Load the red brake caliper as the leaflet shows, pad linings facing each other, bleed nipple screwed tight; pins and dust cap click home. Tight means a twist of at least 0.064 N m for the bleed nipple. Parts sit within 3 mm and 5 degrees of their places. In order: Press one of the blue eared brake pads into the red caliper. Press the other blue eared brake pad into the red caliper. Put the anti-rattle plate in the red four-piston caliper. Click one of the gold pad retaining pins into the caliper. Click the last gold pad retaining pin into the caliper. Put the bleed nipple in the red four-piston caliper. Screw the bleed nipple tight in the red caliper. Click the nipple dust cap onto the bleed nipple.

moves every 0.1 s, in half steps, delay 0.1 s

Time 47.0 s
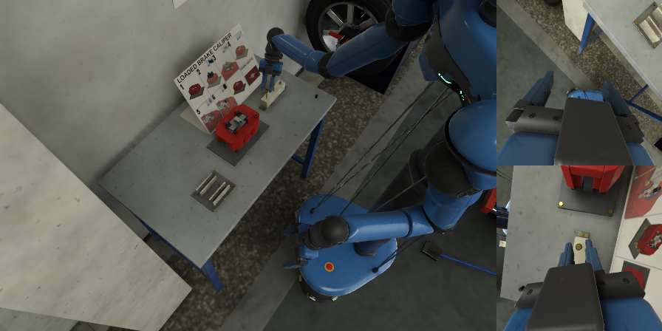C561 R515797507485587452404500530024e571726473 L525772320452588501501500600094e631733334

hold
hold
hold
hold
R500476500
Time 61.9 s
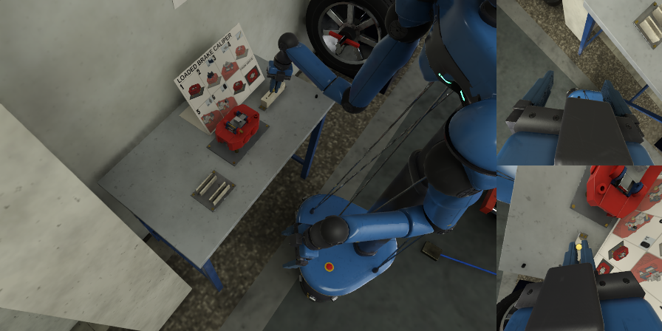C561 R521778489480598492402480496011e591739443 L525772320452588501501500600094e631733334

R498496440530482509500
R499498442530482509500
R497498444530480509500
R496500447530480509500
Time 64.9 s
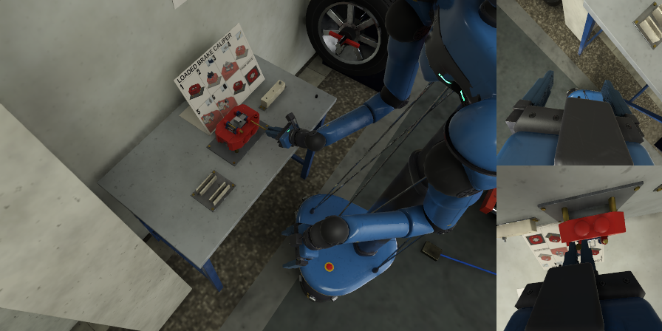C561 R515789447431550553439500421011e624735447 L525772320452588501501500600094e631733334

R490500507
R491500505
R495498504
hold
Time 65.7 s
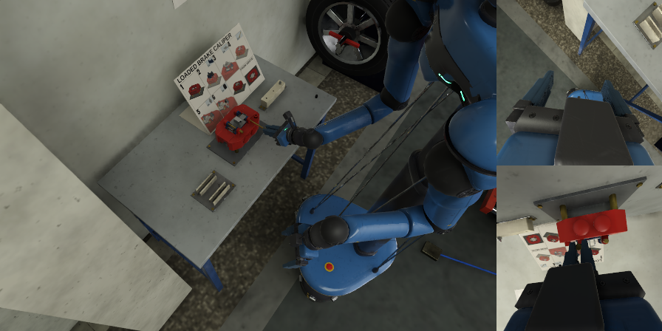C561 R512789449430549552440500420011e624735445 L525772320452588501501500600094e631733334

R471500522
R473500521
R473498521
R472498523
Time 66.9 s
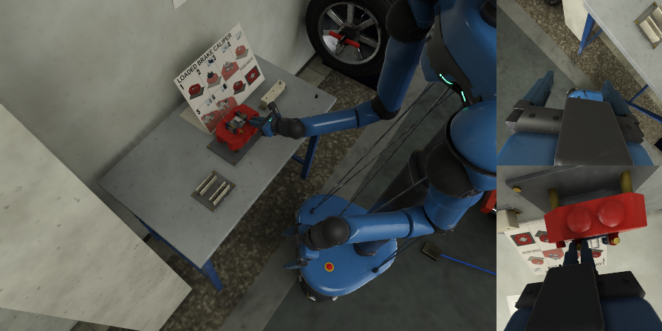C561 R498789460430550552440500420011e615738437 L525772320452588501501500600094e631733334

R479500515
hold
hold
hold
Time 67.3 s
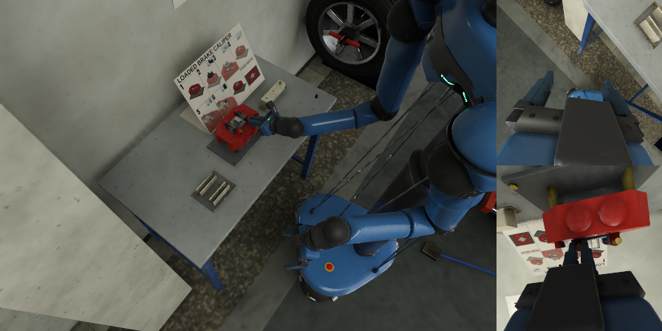C561 R497789460431550552440500420011e613738437 L525772320452588501501500600094e631733334

R495500504
R502500499501502502513
R503500497
hold
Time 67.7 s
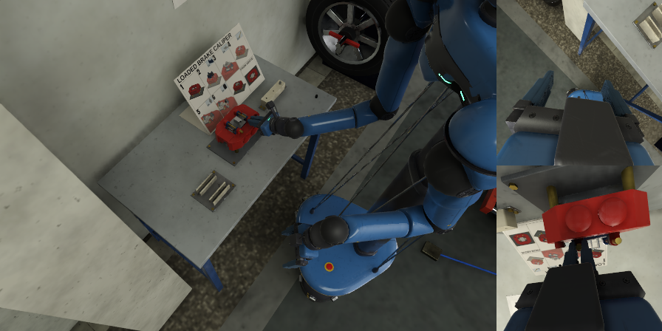C561 R497789460431550552440499420011e614738437 L525772320452588501501500600094e631733334

hold
R502498499
hold
hold
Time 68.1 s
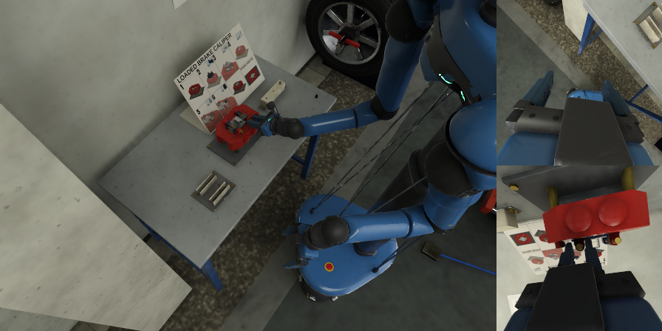C561 R497789460431549553439500420024e614738437 L525772320452588501501500600094e631733334

hold
R509480495497500499500
R521460493495504497506
R528470516488512495500
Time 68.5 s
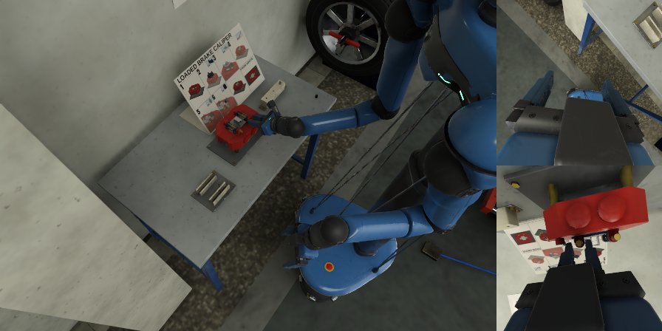C561 R498786460431550552439499421024e615738437 L525772320452588501501500600094e631733334

R529490547479520492500
R530500562476524489500
R528506563476524489500
R528510563474524489500
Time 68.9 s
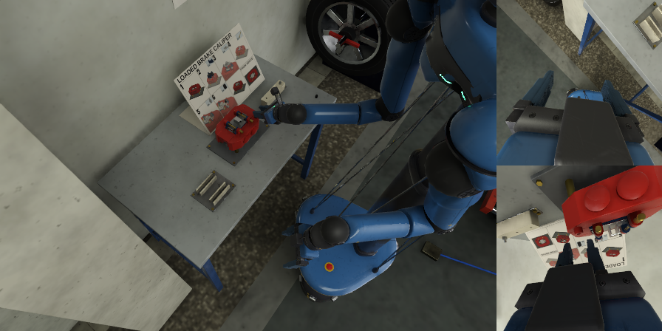C561 R505784469443563553428492431030e618737435 L525772320452588501501500600094e631733334

R528512563474524489500
R530512562476524489500
R532512561476524489500
R530514562476526489500
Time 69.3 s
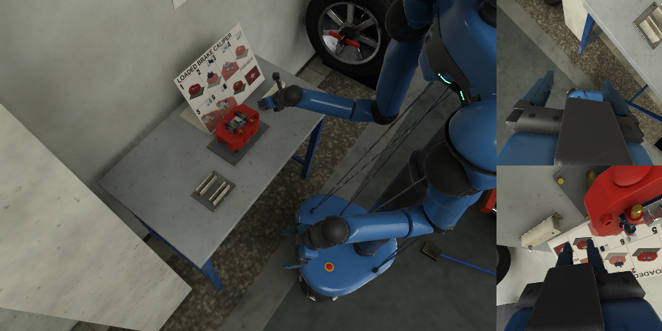C561 R511787483457577548416486447030e613738432 L525772320452588501501500600094e631733334

R529516560476526489500
R529514560476524489500
R530514562474524489500
R530514562474524489500
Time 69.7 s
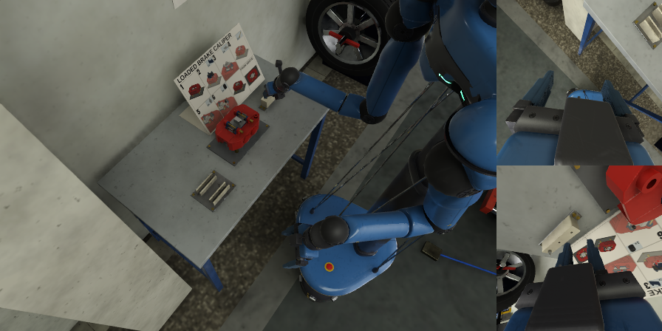C561 R517790497472588538407485467030e604739433 L525772320452588501501500600094e631733334

R530514562476524489500
R530514562476524489500
R527514561476524489500
R529514560476524489500
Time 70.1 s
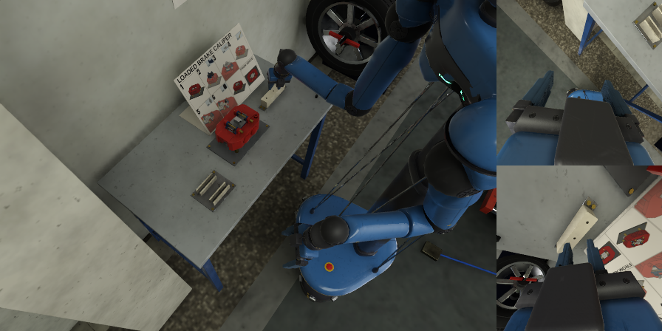C561 R523793510485596524402488487030e593739442 L525772320452588501501500600094e631733334

R530514562476524489500
R529514560476524489500
R526514557476522489500
R519518540483516493500
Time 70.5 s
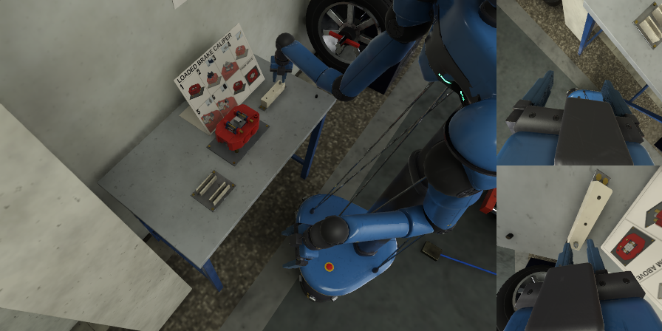C561 R530797524497600506400496506030e583735456 L525772320452588501501500600094e631733334

R511522522492510496500
R504516507497504497500
hold
hold
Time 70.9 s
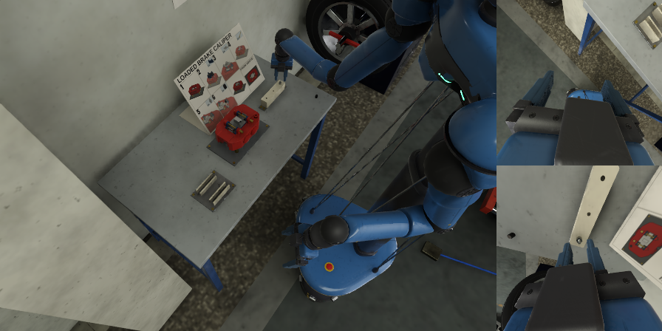C561 R532801528500600500401500513030e579732464 L525772320452588501501500600094e631733334

hold
hold
hold
hold
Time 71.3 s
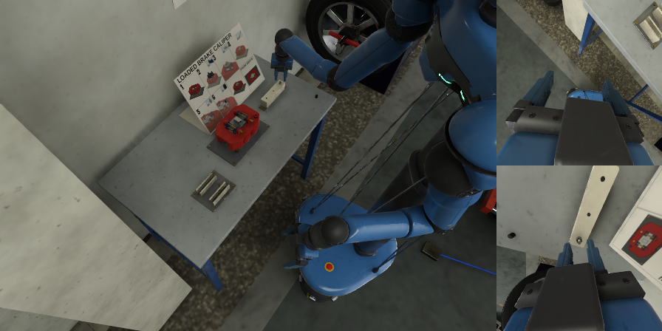C561 R532801528500600500401500513030e578732464 L525772320452588501501500600094e631733334

R500520500501500502494
R500538500501502502500
R500538500
R501526502
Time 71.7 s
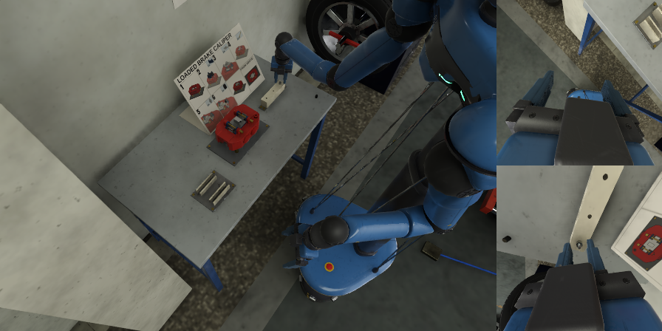C561 R532806528500600500401500514029e578732465 L525772320452588501501500600094e631733334

R500514500
hold
hold
R500498500500500500476
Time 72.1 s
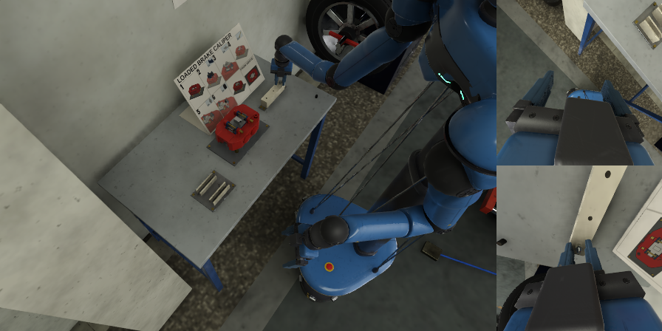C561 R531809528500600500401500514024e578731466 L525772320452588501501500600094e631733334

R500500500
hold
hold
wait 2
R499476498500498500500
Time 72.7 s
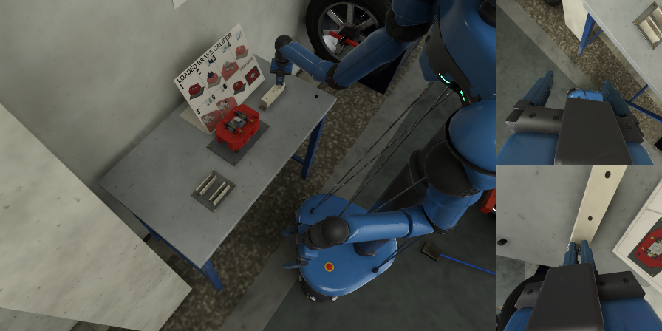C561 R531809528500600500401500514011e578731466 L525772320452588501501500600094e631733334

R495454491500496500500
R483456466500484500500
R471470440500472500500
R464476425500464500500
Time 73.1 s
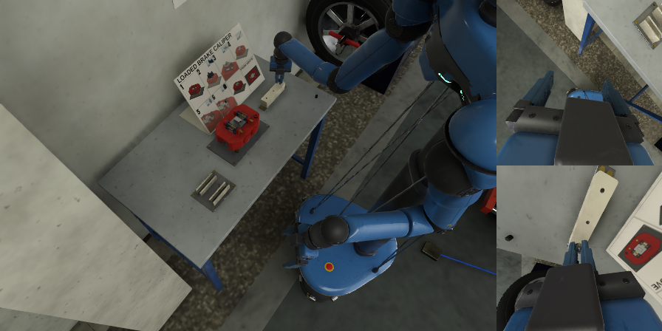C561 R529801523499600501400499505011e579733462 L525772320452588501501500600094e631733334

R462474424498464501500
R462474424497464499500
R462476424497464499500
R462476424498464501500
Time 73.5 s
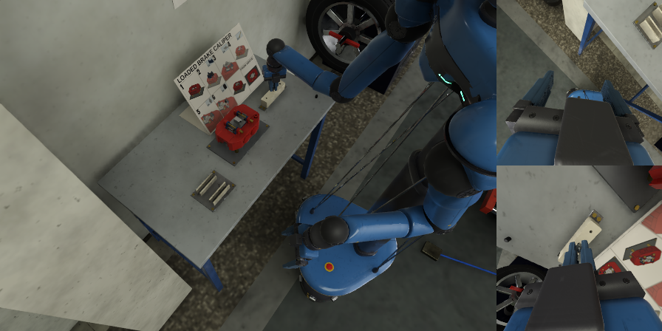C561 R521795507500600500403500478011e580735454 L525772320452588501501500600094e631733334

R464476423500464500500
R462474426500464500500
R462476424498464501500
R462476424498464501500
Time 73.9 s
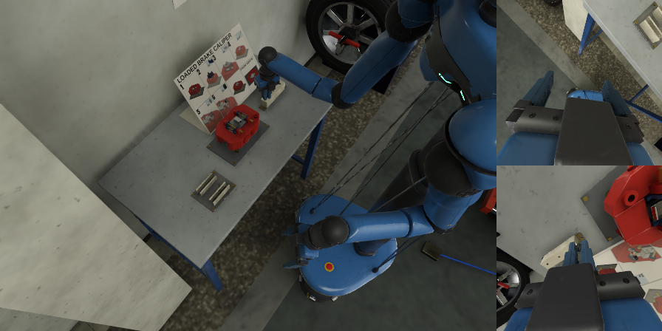C561 R513790490500600500412500452011e581736448 L525772320452588501501500600094e631733334

R462474424498464501500
R462476426498464501500
R466480431500466500500
R477496453500476500500
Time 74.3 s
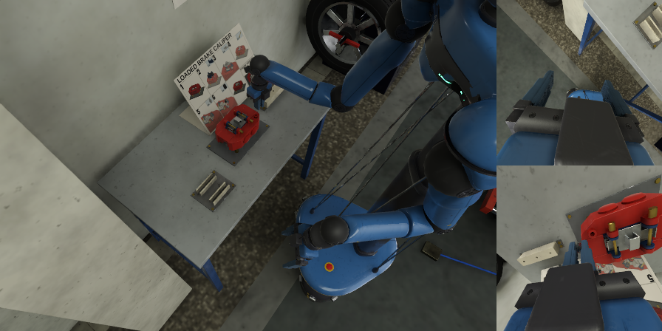C561 R505785473500600500429500430011e579736444 L525772320452588501501500600094e631733334

R488510476498488501500
R495512491
hold
hold
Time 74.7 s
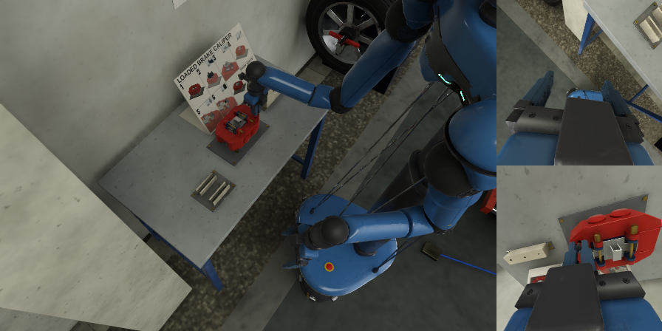C561 R502786468500600499435499424011e578736443 L525772320452588501501500600094e631733334

hold
hold
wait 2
R502504499
R502508499502498499500
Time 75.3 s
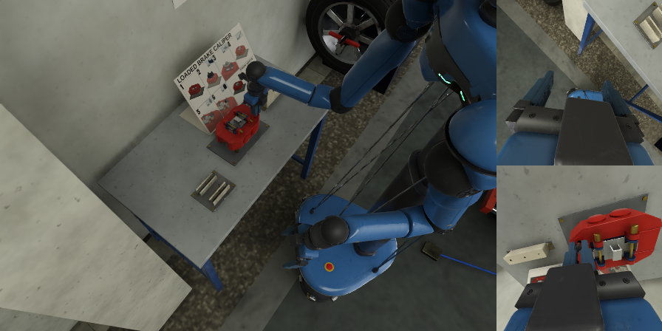C561 R502786468500600499435499424011e578736443 L525772320452588501501500600094e631733334

R500512500
R500514500500500500500
R500510500
hold
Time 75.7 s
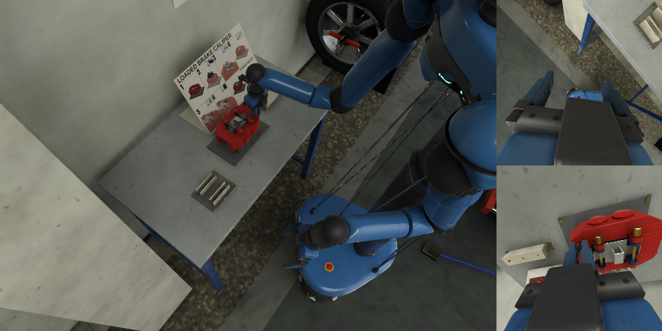C561 R502788468500600500435500424011e578736443 L525772320452588501501500600094e631733334

hold
R502504499500546500500
R502504499500592500500
R502504499499610498500
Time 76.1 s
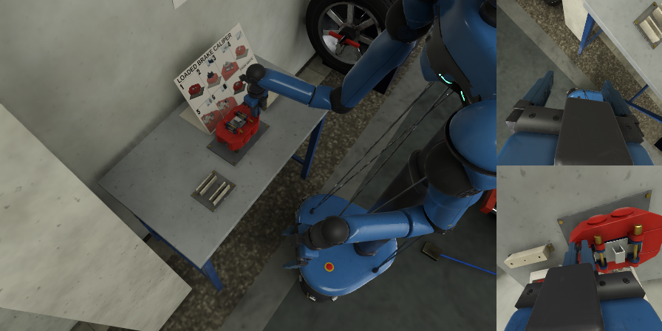C561 R502789468500600500426500433011e578736443 L525772320452588501501500600094e631733334

R502504499499612498500
R500504500500610500500
R500504500500610500500
R500504500500612500500
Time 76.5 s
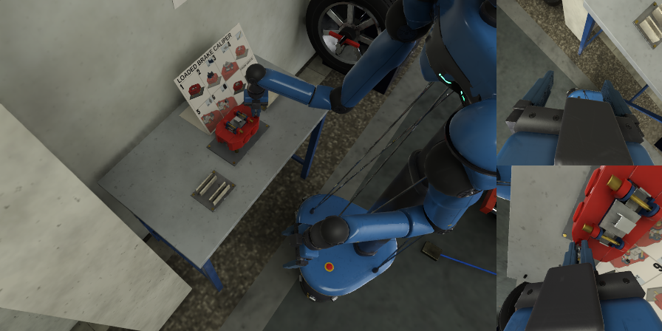C561 R502789468500600500400500509011e578736443 L525772320452588501501500600094e631733334

R500504500500610500500
R500504500500610500500
R500504500498612501500
R500504500498612501500
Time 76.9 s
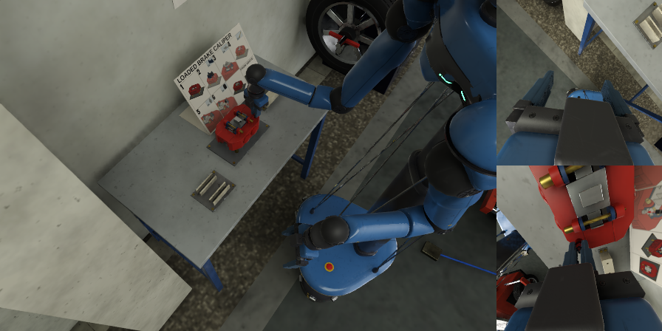C561 R502789468500600500440500580011e578736443 L525772320452588501501500600094e631733334

R500504500500612500500
R500504500500610500500
R500504500500610500500
R500504500500610500500
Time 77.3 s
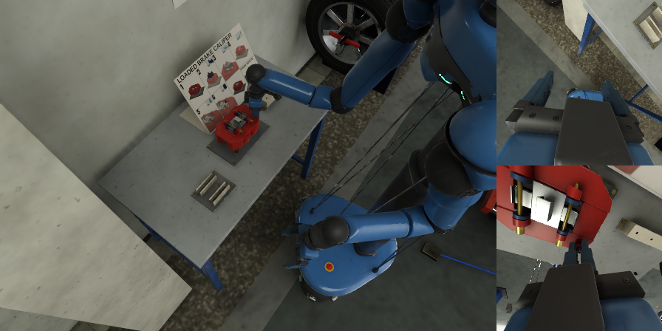C561 R502789468500600500519500598011e578736443 L525772320452588501501500600094e631733334

R500504500500612500500
R500504500500612500500
R500504500500610500500
R500504500500610500500
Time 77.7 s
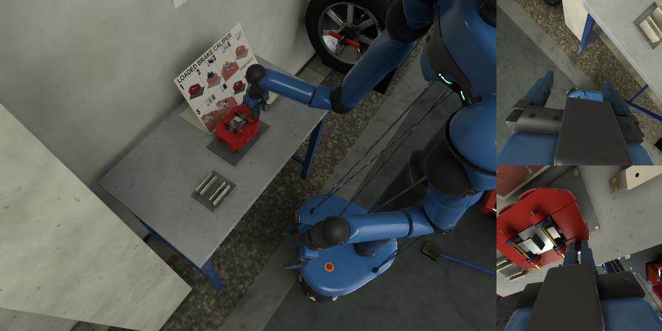C561 R502789468500600500585500552011e578736443 L525772320452588501501500600094e631733334

R501504502500612500500
R501504502500612500500
R501504502500612500500
R501504502500610500500
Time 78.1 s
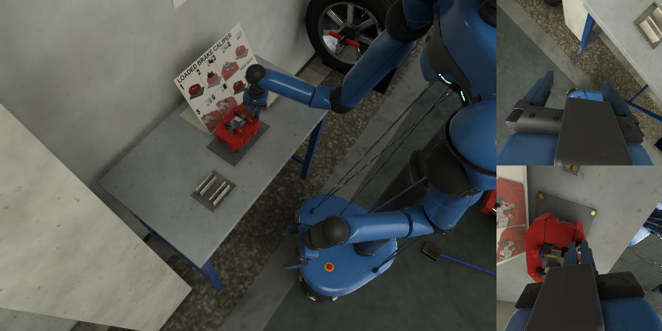C561 R502789468500600500596500472011e578736443 L525772320452588501501500600094e631733334

R501504502500610500500
R501504502500610500500
R501504502500604500500
R500504500500566500500
